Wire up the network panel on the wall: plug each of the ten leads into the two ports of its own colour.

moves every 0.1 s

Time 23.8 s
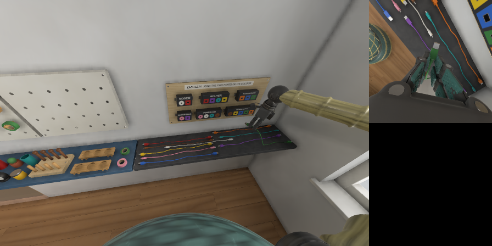C540 R607629398488599512571500571014e674562287

R510485511500519500500
R508487510500519500500
R506489510501519501500
R505491508501519501500e499500502
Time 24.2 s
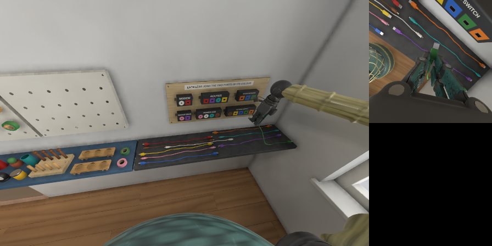C540 R611624402491598515588500548014e673560288

R503493507501519500500
R501496508501519500500
R500497509501518500500
R499500513501514500500
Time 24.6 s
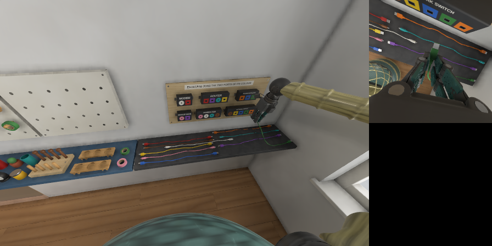C540 R612623406496598518598500522014e672558290

R498501518501509500500
R496502522
R496502521500501500500
R497501512
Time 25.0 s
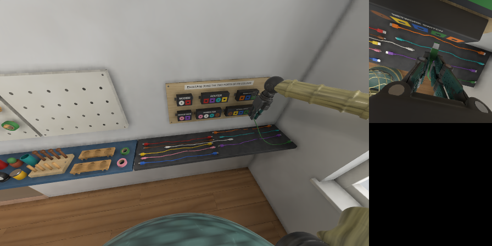C540 R611624415497598518599500516014e668553297

hold
hold
hold
R498500501
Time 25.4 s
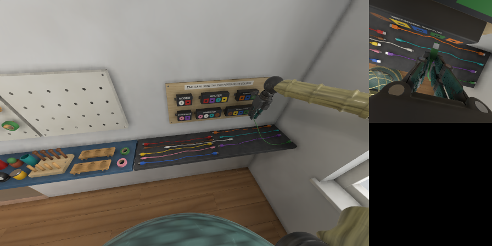C540 R611624415497598518599500516014e667553298

hold
R500499499
hold
hold
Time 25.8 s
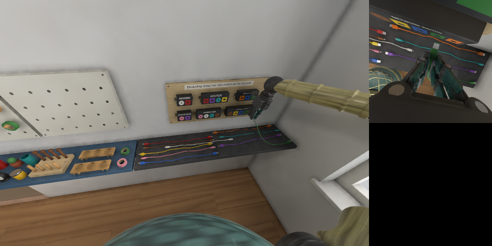C540 R611624415497598518599500516014e667553298

hold
R498503504499501499500
R497507508
R497509511e495500510
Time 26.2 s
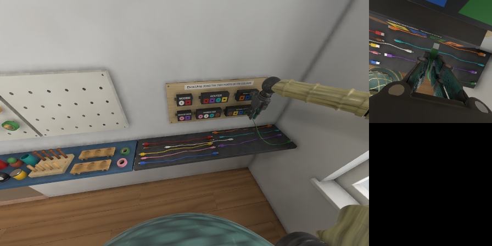C540 R610626417498598517599500515014e666551300

R497508510
R498504505
R499501502
hold
R499501502
hold
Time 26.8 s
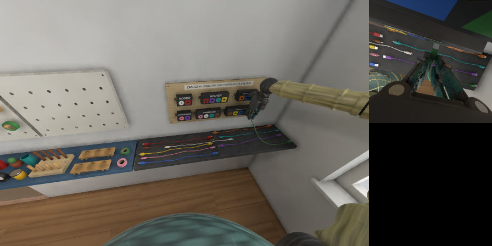C540 R609628419498598518599499515014e664552303

hold
R499500503
R499499504
R499496505
R498493504
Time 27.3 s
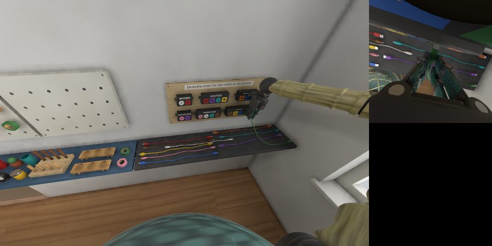C540 R609627420498599516599500516014e664551304

R499494503
R500497502
R500497502
hold
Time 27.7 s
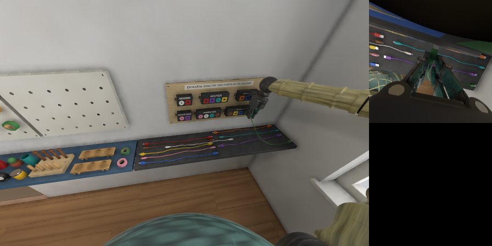C540 R609627420498599516599500516014e663551305

hold
R499496505
R499495509
R498494511
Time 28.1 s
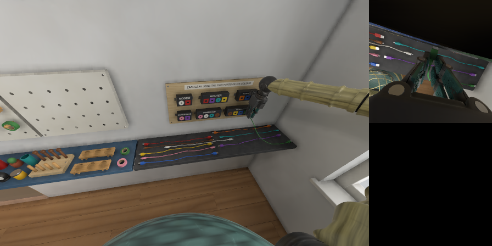C540 R609627421498599515599500516014e662550306

R498495512
R498498510
R498501508
hold
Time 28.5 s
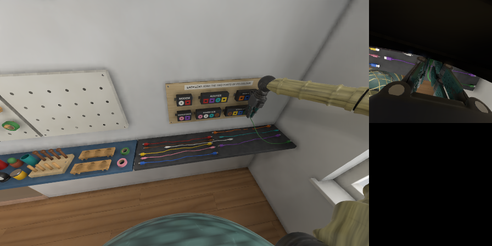C540 R609627423498599515599500516014e661549308

R499501508
hold
hold
R499500503
R500499498
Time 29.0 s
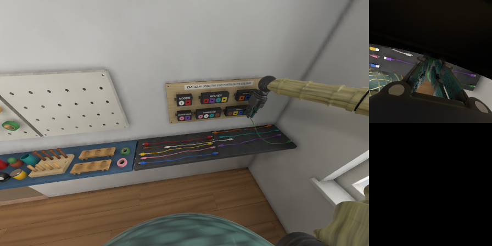C540 R609627422498599516599499516014e662549307

R500499497
R500499497
hold
R500498497
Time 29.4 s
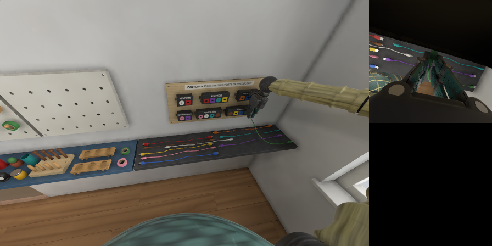C540 R609627422498598518599499515014e663550305

R500498498
R499499502
R499499505
R499499503
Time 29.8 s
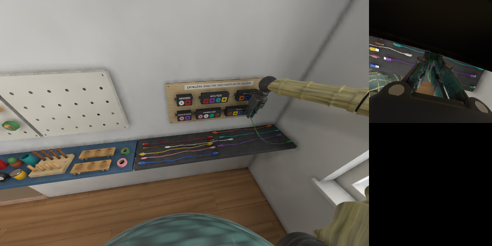C540 R609627423498599517599500516014e662550306

R500500499501500499516
hold
R499499499
hold
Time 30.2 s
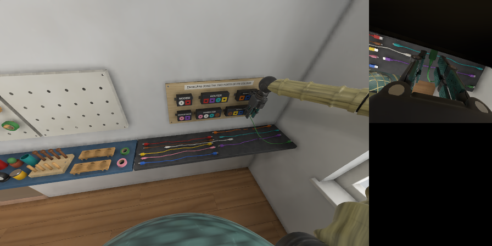C540 R609627422498598518599499516030e662550305

hold
R500500499
hold
hold
hold
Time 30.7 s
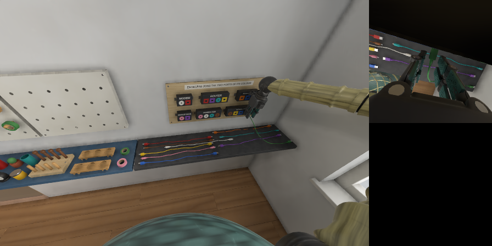C540 R609627422498598518599499516030e662550305

R501490495e503503496
R503481491500501500500e506503490
R505480488499506501500
R506484488498511501500
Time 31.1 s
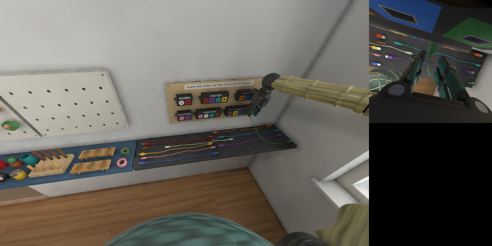C540 R610621419498598517599500512030e664550302

R511489488497515500500
R517495488496517500500
R525502485496518500500
R532508483497519500500
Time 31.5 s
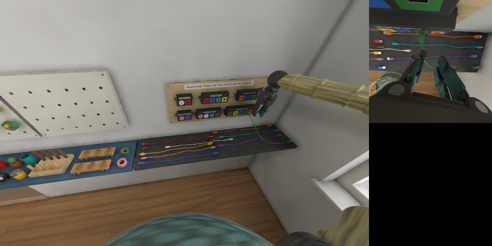C540 R618618413502599513599500488030e667551297

R537512483498519501500
R537515484498519501500
R539518483498519500500
R542520482498518500500
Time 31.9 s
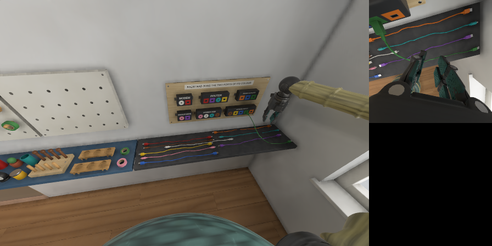C540 R635625406504600509592500460030e673559288

R545524483498518501500
R545526485498518501500
R544529488499518500500
R542530491499518500503
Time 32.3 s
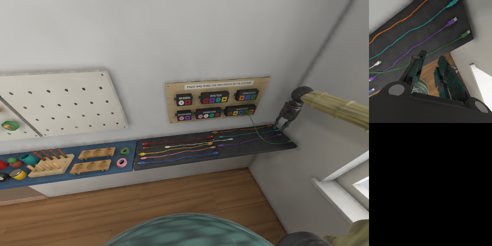C540 R652635400504600506580501439030e676568279

R536528493499518500503
R529524497499518501500
R524522498499519501500
R522522499499519501504
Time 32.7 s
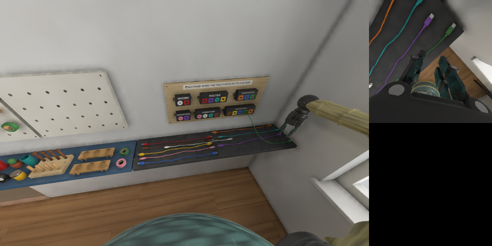C540 R667649397503600502557500418033e674570278

R521522501500519501500e499504507
R522523501500519500500e497501510
R523527502499520501500e495498515
R521526503499518501503
